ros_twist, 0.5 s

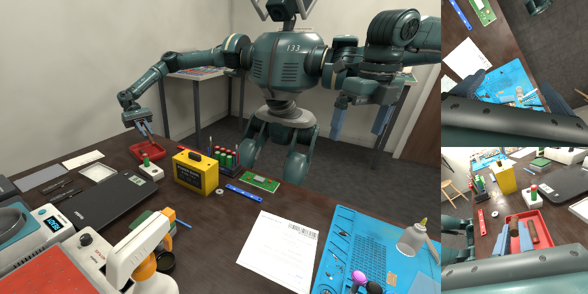R 487 -347 75, 23 85 -47, 96 -27 0, 16. L 401 323 231, 0 -1 -100, -76 65 -1, 110. Base. Camera 950 316 436, -72 -49 -48, -57 82 0

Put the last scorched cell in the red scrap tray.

right_twist: {linear: {x: -0.005, y: 0.000, z: -0.022}, angular: {x: 0.00, y: 0.00, z: 0.00}}
right_gripper: {position: 0.009}
left_twist: {linear: {x: 0.000, y: 0.000, z: 0.000}, angular: {x: 0.00, y: 0.00, z: 0.00}}
left_gripper: {position: 0.110}
cmd_vel: {linear: {x: 0.000, y: 0.000}, angular: {z: 0.000}}
